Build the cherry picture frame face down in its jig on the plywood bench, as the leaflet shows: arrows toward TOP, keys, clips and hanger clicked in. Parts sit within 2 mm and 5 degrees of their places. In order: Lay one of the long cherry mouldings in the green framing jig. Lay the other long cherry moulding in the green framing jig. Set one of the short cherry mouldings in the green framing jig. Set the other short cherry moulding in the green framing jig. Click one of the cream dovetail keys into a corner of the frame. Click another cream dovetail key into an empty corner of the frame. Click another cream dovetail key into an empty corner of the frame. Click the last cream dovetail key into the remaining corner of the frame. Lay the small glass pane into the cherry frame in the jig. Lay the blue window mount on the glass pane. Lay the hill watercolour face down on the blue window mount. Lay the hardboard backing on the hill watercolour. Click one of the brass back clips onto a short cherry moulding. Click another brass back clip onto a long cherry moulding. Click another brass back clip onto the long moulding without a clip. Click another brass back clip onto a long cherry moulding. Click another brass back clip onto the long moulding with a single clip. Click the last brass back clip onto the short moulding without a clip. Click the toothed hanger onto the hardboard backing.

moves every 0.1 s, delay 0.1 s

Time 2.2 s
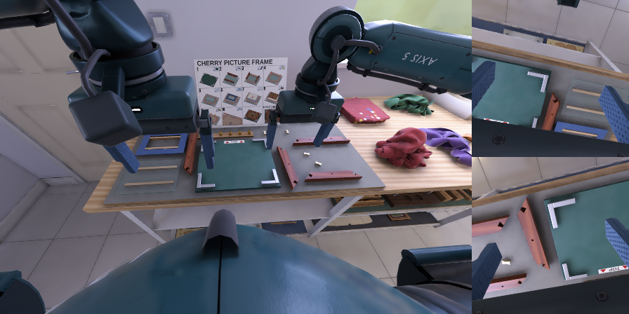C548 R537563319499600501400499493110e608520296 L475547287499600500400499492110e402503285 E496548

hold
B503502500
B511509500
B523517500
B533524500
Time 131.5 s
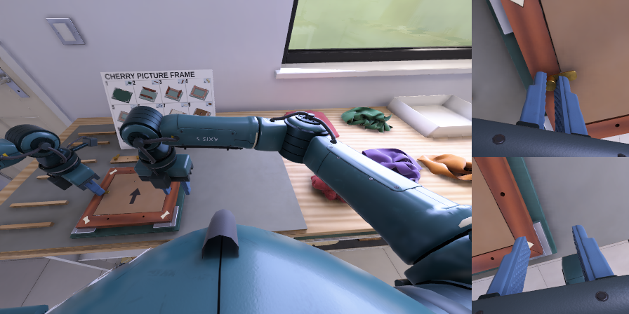C548 R461593303499600499600501498046e535550309 L392609310500600500590500457011e368537241 E496548

L500512500
hold
hold
L499505500
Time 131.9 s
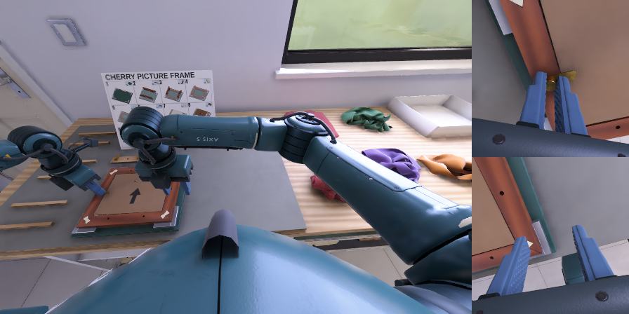C548 R461593303499600499600501498046e535550310 L392609310500600500590500457011e368537242 E496548

L499499500
L500497500
hold
hold
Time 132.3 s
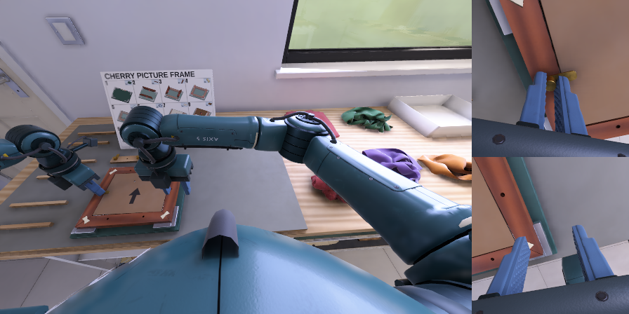C548 R461593303500600499600500498046e536550309 L392608309500600500590500457011e368537241 E496548

hold
L500499500
R502500500
R514499501
R528498502500501500500 L500500500500500499512
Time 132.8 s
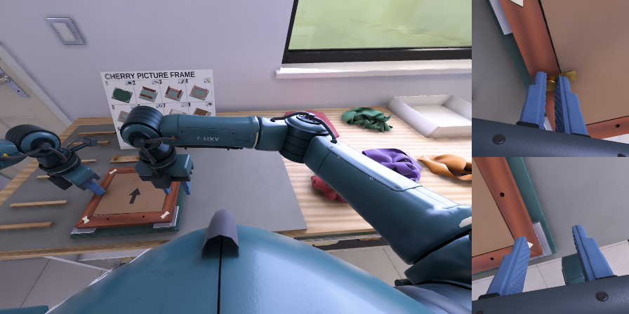C548 R462593303499600499600500498046e536550309 L392608309500600500590500457011e368537241 E496548

R533498502e533494509 L500500500
R528498501e529488508 L500498501500501500516e500497501
R516498501e516492504 L498488506500504501500
Re506497501 L495478516500509500500
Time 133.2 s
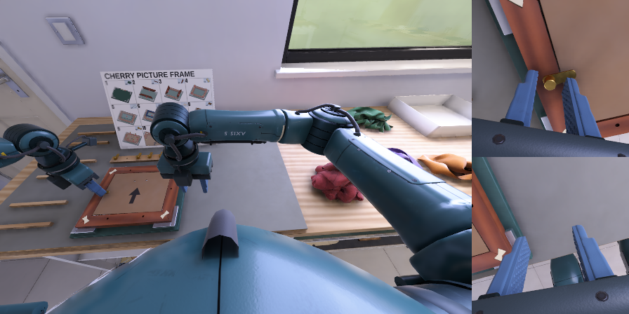C548 R474592304499600500600501498046e548548313 L392607310500600500590500456027e368537241 E496548

R501501500 L490484534500518500500
L485494550500527500500
L483500558499531500500
L482501559500532500500
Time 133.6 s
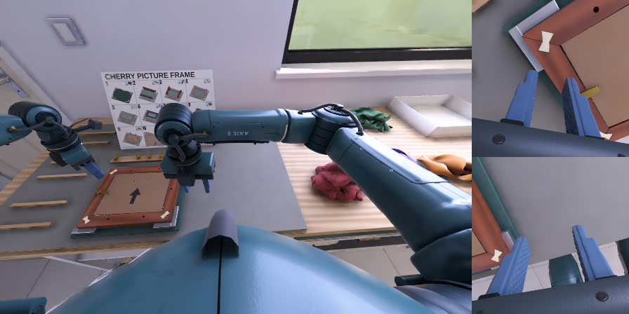C548 R475592304499600500600501498046e549547313 L387602326501600499573499431027e371536252 E496548

L483504557501531501500
L484509550501527501500
L490518534501519501500
L495524517501510501500
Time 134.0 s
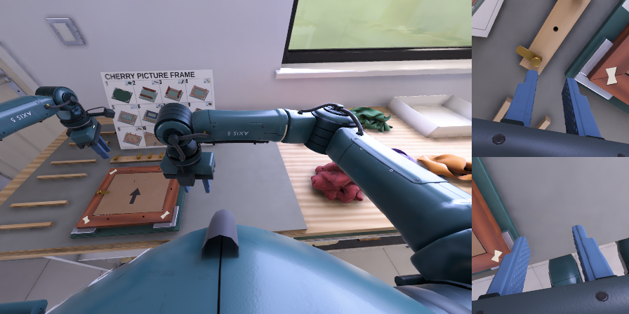C548 R475592304499600500600501498046e549547313 L380604348501600499539499408027e382538273 E496548

L497518505
hold
L500501501
L500500500500500500500
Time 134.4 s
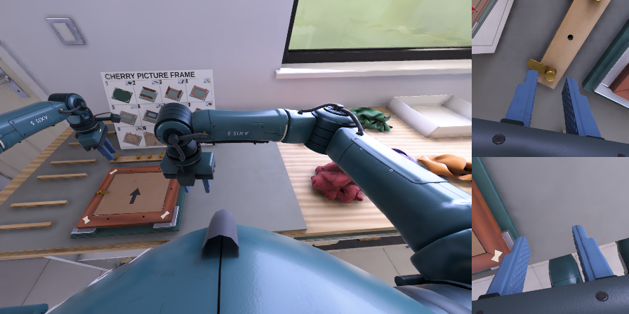C548 R475592304499600500600501498046e549547313 L379610351500600499534499406027e386541278 E496548

hold
L500501500500500500496
L501504501
L501507501
L500510500
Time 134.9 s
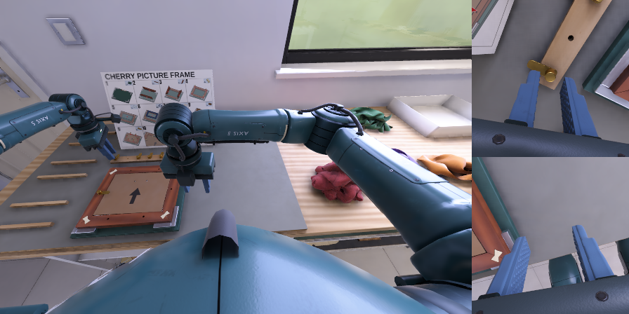C548 R475592304499600499600501498046e549547313 L379611351500600499533499406023e386542279 E496548

L500511500
L500508500
L500503500500500500477
hold
